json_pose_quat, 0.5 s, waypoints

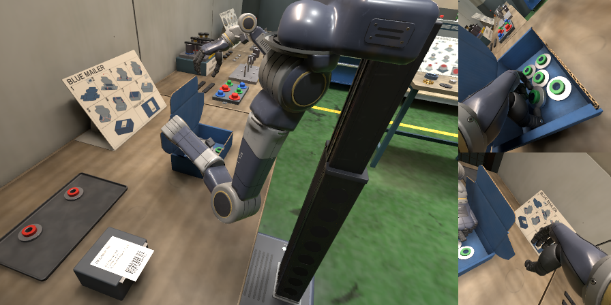R 429 -249 1120, 16 9 -98, 85 49 19, 42, tips 15 18 124, 21 75 125, 4 76 126, -12 76 122, -28 78 109. L 372 -13 861, 1 -2 -100, 0 100 -2, 28, tips 16 -16 107, 16 -75 106, 6 -43 73, -10 -41 63, -22 -40 57. Base. Camera 69 676 1481, 20 -77 -61, -95 -30 8
{"right": {"position": [0.429, -0.249, 1.120], "rotation": [0.047, 0.497, 0.862, 0.082], "gripper": 0.042, "thumb": [0.015, 0.018, 0.124], "index": [0.021, 0.075, 0.125], "middle": [0.004, 0.076, 0.126], "ring": [-0.012, 0.076, 0.122], "little": [-0.028, 0.078, 0.109]}, "left": {"position": [0.372, -0.013, 0.861], "rotation": [0.003, 0.000, 1.000, -0.008], "gripper": 0.028, "thumb": [0.016, -0.016, 0.107], "index": [0.016, -0.075, 0.106], "middle": [0.006, -0.043, 0.073], "ring": [-0.010, -0.041, 0.063], "little": [-0.022, -0.040, 0.057]}, "base": [0.000, 0.000, 0.000]}

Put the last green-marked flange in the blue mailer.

{"right": {"position": [0.430, -0.250, 1.120], "ring": [-0.012, 0.075, 0.122]}, "left": {"position": [0.364, -0.015, 0.896], "rotation": [0.001, 0.002, 1.000, -0.001], "gripper": 0.021, "thumb": [0.016, -0.021, 0.107], "index": [0.017, -0.071, 0.106], "middle": [0.006, -0.044, 0.071], "little": [-0.021, -0.040, 0.056]}}
